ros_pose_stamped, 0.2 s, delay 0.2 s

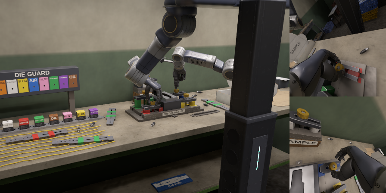R 563 -118 138, 0 0 -100, 78 -62 0, 43, tips 15 18 124, 24 76 125, 7 76 125, -10 40 66, -21 39 59. L 456 107 90, -1 0 -100, 74 67 0, 21, tips 25 -29 124, 23 -66 125, 5 -63 125, -10 -41 57, -22 -41 52. Base. Camera -778 804 518, 85 -45 -27, -46 -89 1
right_pose: {position: {x: 0.5627, y: -0.1177, z: 0.1379}, orientation: {x: -0.900, y: -0.435, z: 0.001, w: 0.002}}
right_gripper: {position: 0.0433}
right_thumb: {thumb_x: 0.0146, thumb_y: 0.0179, thumb_z: 0.1242}
right_index: {index_x: 0.0240, index_y: 0.0764, index_z: 0.1255}
right_middle: {middle_x: 0.0067, middle_y: 0.0760, middle_z: 0.1251}
right_ring: {ring_x: -0.0097, ring_y: 0.0403, ring_z: 0.0662}
right_little: {little_x: -0.0215, little_y: 0.0394, little_z: 0.0591}
left_pose: {position: {x: 0.4561, y: 0.1069, z: 0.0904}, orientation: {x: -0.405, y: -0.914, z: 0.000, w: 0.003}}
left_gripper: {position: 0.0205}
left_thumb: {thumb_x: 0.0253, thumb_y: -0.0289, thumb_z: 0.1240}
left_index: {index_x: 0.0229, index_y: -0.0658, index_z: 0.1252}
left_middle: {middle_x: 0.0048, middle_y: -0.0631, middle_z: 0.1249}
left_ring: {ring_x: -0.0097, ring_y: -0.0411, ring_z: 0.0566}
left_little: {little_x: -0.0220, little_y: -0.0411, little_z: 0.0519}
base: {forward: 0.0000, left: 0.0000, turn_left: 0.000}

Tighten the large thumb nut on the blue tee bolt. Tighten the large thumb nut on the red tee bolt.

right_pose: {position: {x: 0.5828, y: -0.1180, z: 0.1433}, orientation: {x: -0.789, y: -0.615, z: 0.001, w: 0.000}}
right_gripper: {position: 0.0438}
right_thumb: {thumb_x: 0.0147, thumb_y: 0.0174, thumb_z: 0.1243}
right_index: {index_x: 0.0240, index_y: 0.0767, index_z: 0.1255}
right_middle: {middle_x: 0.0066, middle_y: 0.0756, middle_z: 0.1251}
right_ring: {ring_x: -0.0097, ring_y: 0.0403, ring_z: 0.0663}
right_little: {little_x: -0.0214, little_y: 0.0394, little_z: 0.0584}
left_pose: {position: {x: 0.4553, y: 0.1072, z: 0.0919}, orientation: {x: -0.412, y: -0.911, z: 0.000, w: 0.003}}
left_gripper: {position: 0.0337}
left_thumb: {thumb_x: 0.0223, thumb_y: -0.0202, thumb_z: 0.1240}
left_index: {index_x: 0.0229, index_y: -0.0738, index_z: 0.1251}
left_middle: {middle_x: 0.0046, middle_y: -0.0725, middle_z: 0.1249}
left_ring: {ring_x: -0.0097, ring_y: -0.0401, ring_z: 0.0586}
left_little: {little_x: -0.0219, little_y: -0.0409, little_z: 0.0536}
